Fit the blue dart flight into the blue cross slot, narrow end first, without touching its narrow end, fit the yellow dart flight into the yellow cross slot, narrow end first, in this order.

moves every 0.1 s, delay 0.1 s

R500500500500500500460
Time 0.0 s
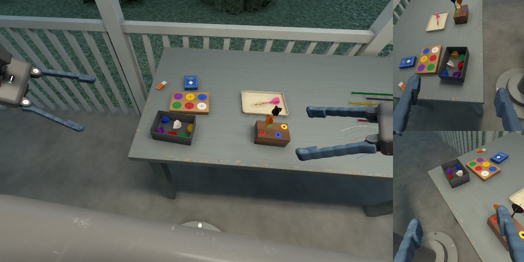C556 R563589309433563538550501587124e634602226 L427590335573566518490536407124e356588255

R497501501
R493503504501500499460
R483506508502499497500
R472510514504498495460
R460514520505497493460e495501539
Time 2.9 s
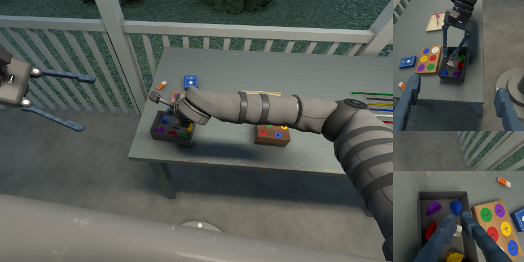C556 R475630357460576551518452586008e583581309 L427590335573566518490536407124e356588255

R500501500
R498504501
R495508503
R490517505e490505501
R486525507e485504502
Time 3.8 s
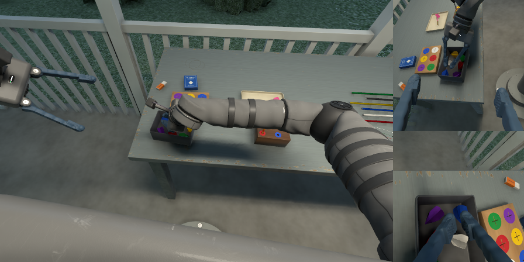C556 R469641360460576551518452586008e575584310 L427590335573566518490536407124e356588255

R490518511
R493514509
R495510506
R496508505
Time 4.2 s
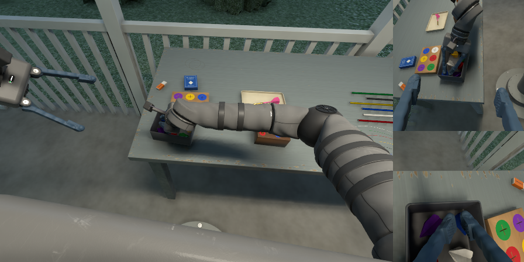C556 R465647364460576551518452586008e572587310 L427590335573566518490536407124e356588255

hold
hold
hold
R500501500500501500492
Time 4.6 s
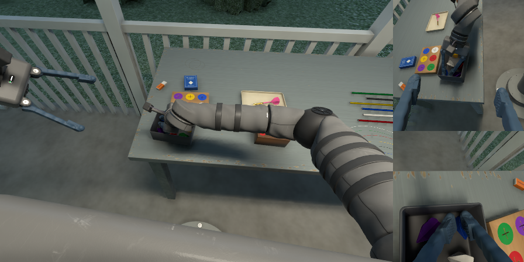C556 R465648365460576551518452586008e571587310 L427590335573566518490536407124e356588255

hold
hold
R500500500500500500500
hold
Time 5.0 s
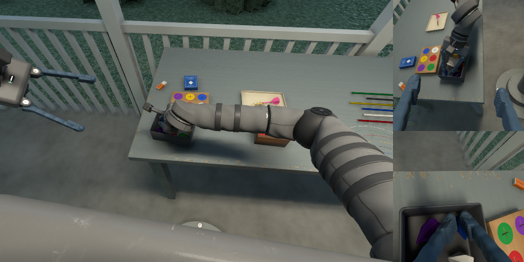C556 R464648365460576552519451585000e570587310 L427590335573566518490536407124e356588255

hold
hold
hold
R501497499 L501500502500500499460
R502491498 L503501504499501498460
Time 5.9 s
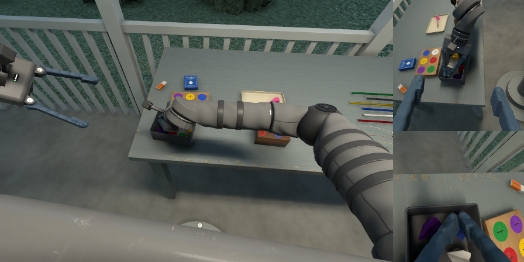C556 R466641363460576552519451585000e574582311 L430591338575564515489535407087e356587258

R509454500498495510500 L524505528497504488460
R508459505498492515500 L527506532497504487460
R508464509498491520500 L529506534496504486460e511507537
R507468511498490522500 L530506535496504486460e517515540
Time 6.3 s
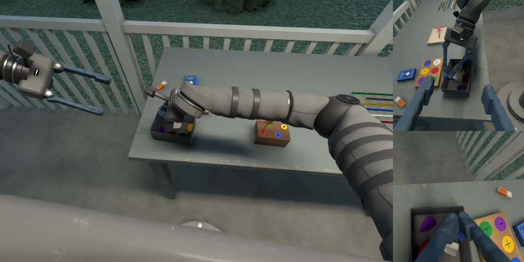C556 R469627363450572548519455587000e584580310 L437592347584554509489533406060e357586268

R508469512498490523500 L530506535496505485467
R508470513497489523500 L530506536496505485500
R508470514497489523500 L530506536496505486500
R508469514498490523500 L530506536496504486500
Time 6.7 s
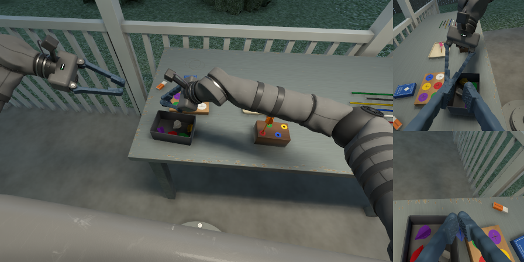C556 R471617366429558539519462590000e594584304 L447594358592540502489529405014e366593282

R508469514498490523500 L530506535496504486500
R509469514498491523500 L530506535496504486500
R509469514497491523500 L528506533497504487500
R509469513497490522500 L525505530497504488500
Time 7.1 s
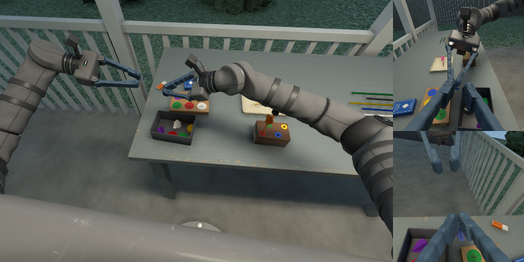C556 R474607371413539530517468593000e597588301 L457596369597525495488526404014e378600294

R509469512498490522500 L521504525497503490500
R508470511499491521500 L517503520498502492500
R507476509499492518500 L513503515499501494500
R505482506499494514500 L509502510499501496500
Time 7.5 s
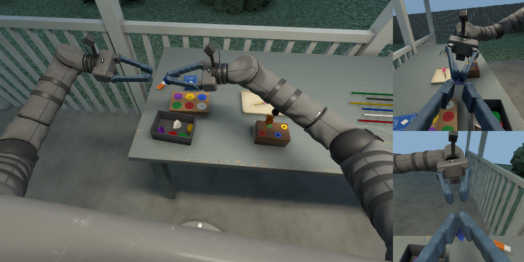C556 R477598375404518519514474596000e592596298 L464598377599514490487524404014e386602302

R503489504
hold
hold
hold
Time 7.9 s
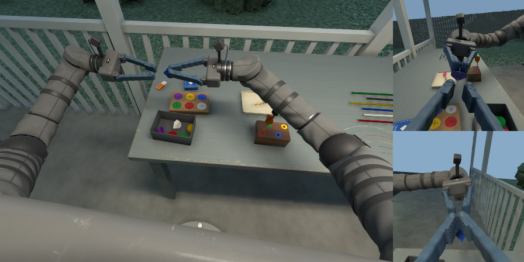C556 R478594376402509515513476596000e589598298 L466598379599511489487524404014e388602304

hold
L503500500
L507501500
L514502499
L518504499500499500500
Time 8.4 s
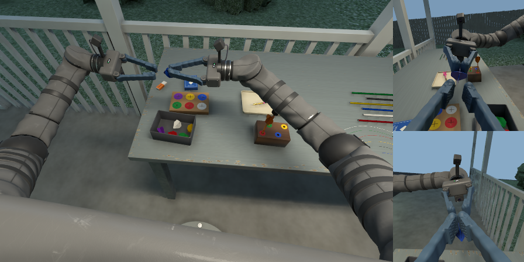C556 R478594376402509515513476596000e589598298 L467598379599512489487524404014e389603304

L519504499
L518503499
L515502499e509507501
L512501499
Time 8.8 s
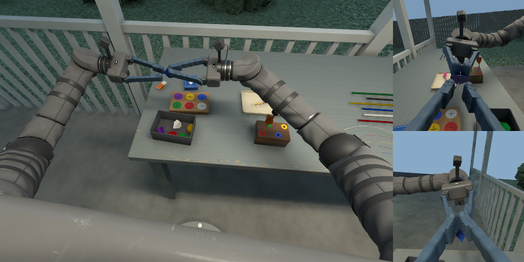C556 R478594376402509515513476596000e589598298 L473599378599512490488524404014e391605304

hold
hold
L501501500
hold
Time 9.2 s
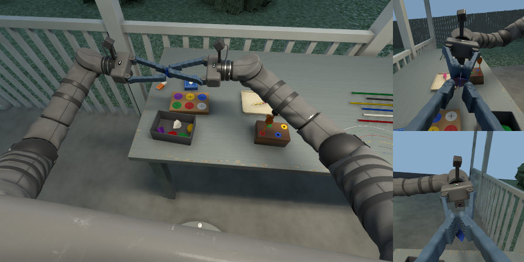C556 R478594376402509515513476596000e589598298 L475599378599511490488524404014e392606304

L500501500500500500486
hold
hold
hold
hold
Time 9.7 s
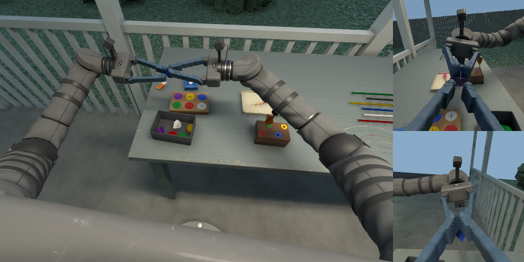C556 R478594376402509515513476596000e589598298 L475600378599511490488524404000e393606304

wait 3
R500500500500500500510
R500500500500500500508
hold
hold
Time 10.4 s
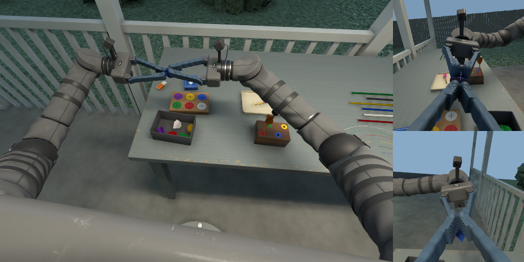C556 R478594376402509515513476596015e589598298 L475600378599511490488524404000e393606304

hold
hold
R501500500 L498500500
R504500499 L493500501
R511499498 L494505505499500503500
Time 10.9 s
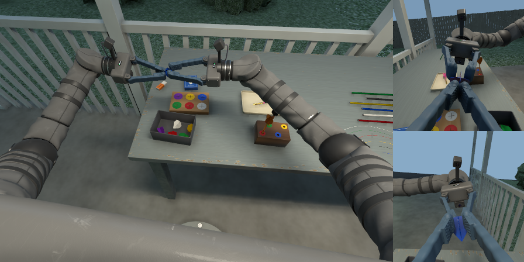C556 R478594376402509515513476596014e590598298 L475600378599512490488524404000e392606304

R519499497 L502512511497499508500
R526500497498502498500 L515520518496497513500
R531505496496504494500 L528526523495496518500
R533509495494505490500 L536530525494495521500
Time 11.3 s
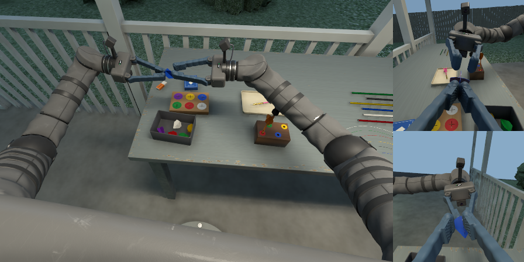C556 R484594375402510516513477596014e596598296 L476604382598520491487520403000e394603308

R534512495492506488500 L539531526494495522500
R533514496491507487500 L540531526494495523500
R532515495490508486500 L540531527494494523500
R532515495491508485500 L541532527494495523500
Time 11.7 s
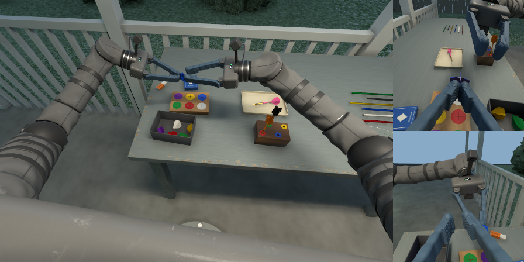C556 R494598374405524521518483597014e607591293 L489614389591542493488511401000e403598317

R533514495491508485500 L540534526494494522500
R533515495491507485500 L535538523495495520500
R533514495490507486500 L527544518496496516500e540493518
R532514495490507486500 L518545512498497511500e533501509
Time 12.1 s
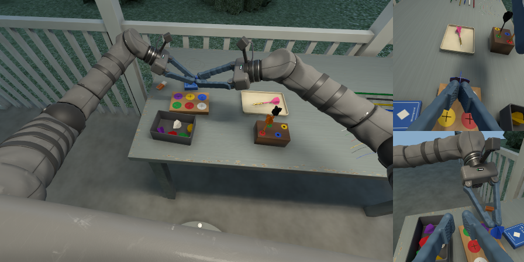C556 R506603372414543526525491596014e616582291 L502627398577563495492501400000e417592326

R530513495491507487500 L510542507
R525511496493506489500 L504534502
R518509497495504491500 L501526501
R511505498497503494500 L500517500
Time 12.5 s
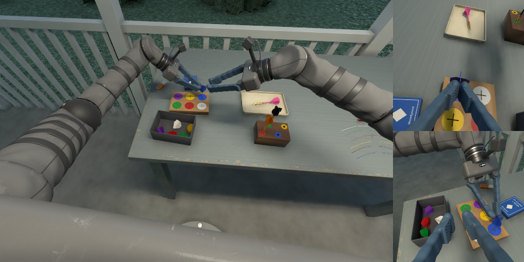C556 R514607370421555528531496595014e621575289 L505638399574567495494500400000e422595326

hold
L500504500
R501501500
hold
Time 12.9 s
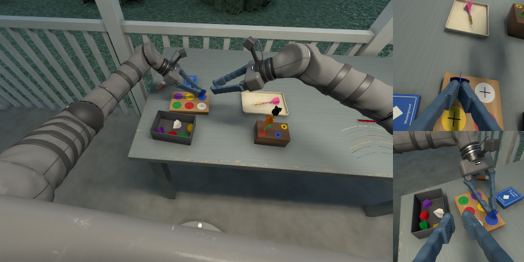C556 R516608370424558528532497595014e621573289 L505641400574567496494500400000e423596326

hold
R500500500 L500501499
L499503499
hold
hold
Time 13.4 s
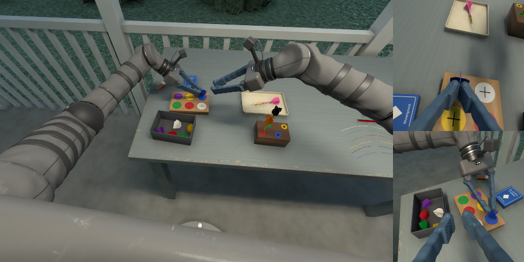C556 R516608370424559528532497595014e621573289 L505642399574567496494500400000e423596326

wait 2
L500501500
L500503500
L500504500
L500505500
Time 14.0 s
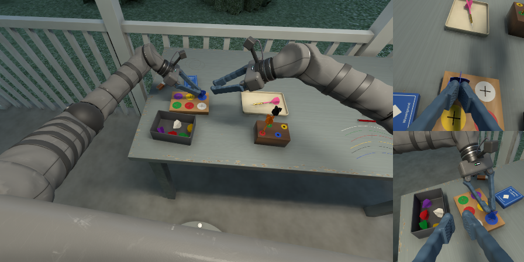C556 R516608370424559528532497595014e621573289 L505642399574567496494500400000e423596326

L500507500
L500500500500500500500
hold
hold
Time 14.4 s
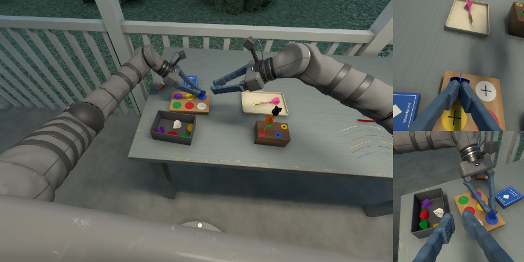C556 R516608370424558528532497595014e621573289 L504642400575566496494500400000e423596326

hold
hold
hold
L500499500500500501500
L500498500
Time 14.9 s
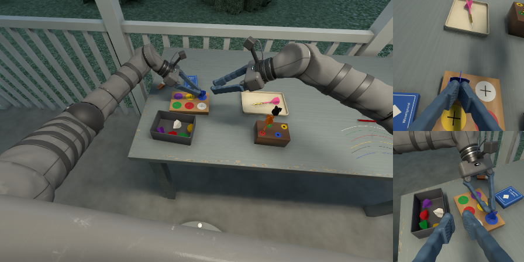C556 R516608370424558528532497595014e621573289 L505642399574567496494500400000e423596326

hold
hold
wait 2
L500501500
L500503499
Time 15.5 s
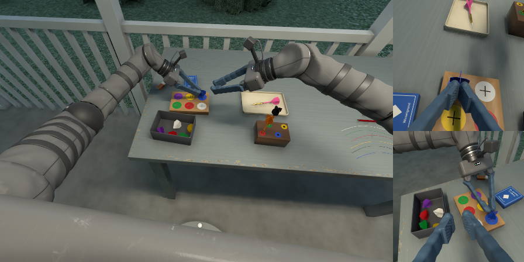C556 R516608370424559528532497595014e621573289 L505642399574567496494500400000e423596326

L500505499
L500506499
L500506500
L500506500
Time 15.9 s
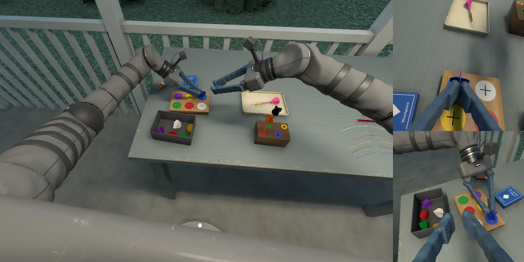C556 R516608370424559528532497595014e621573289 L505644399574567495494500400000e423596325

L500506500
L500505500
hold
L500502500
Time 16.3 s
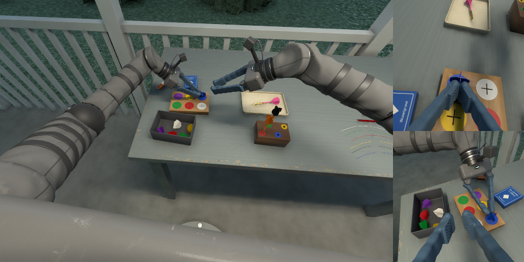C556 R516608370424559528532497595014e621573289 L505645399574567496494500400000e424597325

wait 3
L500500500500500500510
L500500500500500500508
hold
hold
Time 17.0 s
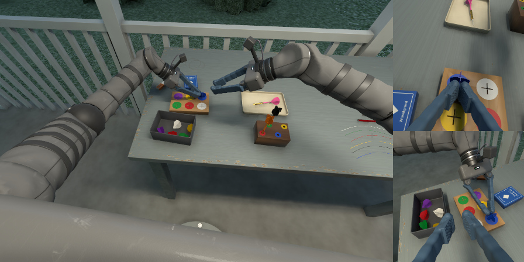C556 R516608370424558528532497595014e621573289 L505645399574567496494500400000e424597325

hold
hold
hold
hold
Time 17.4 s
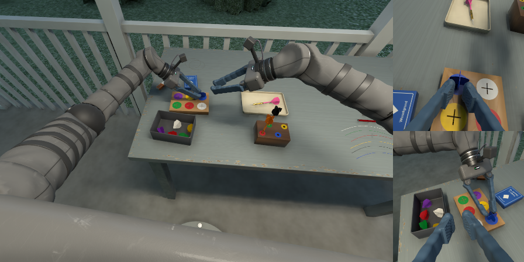C556 R516608370424558528532497595014e621573289 L505645399574567496494500400014e424597325

hold
L498495500
L496488500
L492477501
L488468501
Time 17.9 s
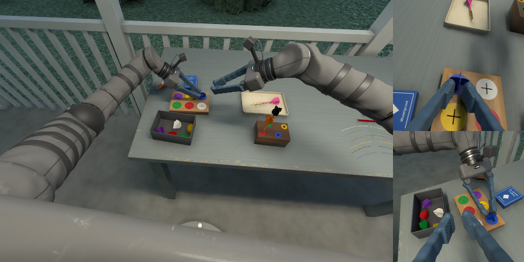C556 R516608370424558528532497595014e621573289 L504643399574567496494500400014e422596325

L480457501
L474450501
L470448501
L471452501
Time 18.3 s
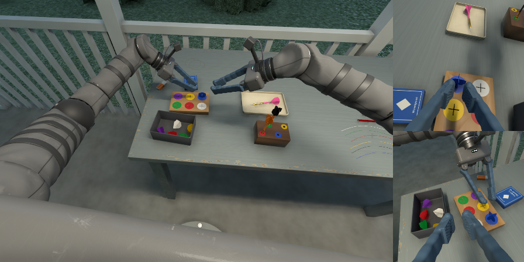C556 R516608370424558528532497595014e621573289 L498630400574567496494501400014e414590326

L477462501
L484474500
L491485500
hold
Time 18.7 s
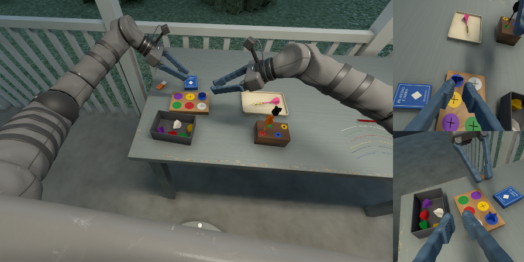C556 R516608370424558528532497595014e621573289 L490618400574567496494501400014e409585327

hold
hold
hold
L501500500
L502499500499500499500
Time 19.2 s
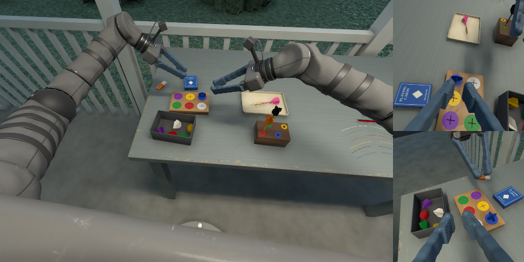C556 R516608370424559528532497595014e621573289 L490617400574567496494500400014e409585327

L504496500499499498500
L507492501499498497500
L510488501498496495500e498500499
L513484501497495494500e496498499
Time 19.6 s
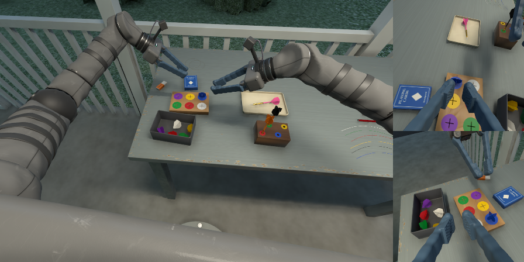C556 R516608370424558528532497595014e621573289 L492615400576565496495499400014e409585327

L516480500496494492500e494496499
L519476500495492490500e493495499
L522472499493491488500e491494499
L524468498490490486500e490493499
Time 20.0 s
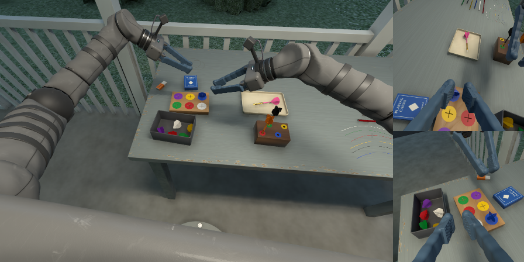C556 R516608370424558528532497595014e621573289 L497608400582557499503494400014e407584327

L525465497488489484500e490493498
L526461496485488482500e489492498
L526458496482487480500e488492498
L525456496478486479500e487491497
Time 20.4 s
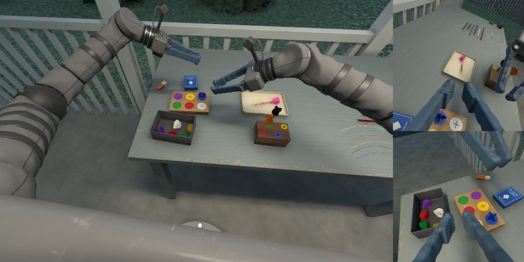C556 R516608370424558528532497595014e621573289 L506596399591542502513477404014e404581327

L523456496474486478500e487491497
L520455497470485477500e486491496
L516456499466484476500e485490495
L512460501461483475500e484491494
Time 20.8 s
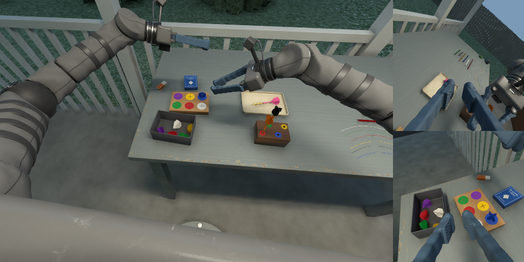C556 R516608370424558528532497595014e621573289 L513582398597521508519444419014e399577326

L507465504457483475500e483490494
L503472507453483474500e483490493
L498479511450482475500e483490493
L492487514447482475500e483490492
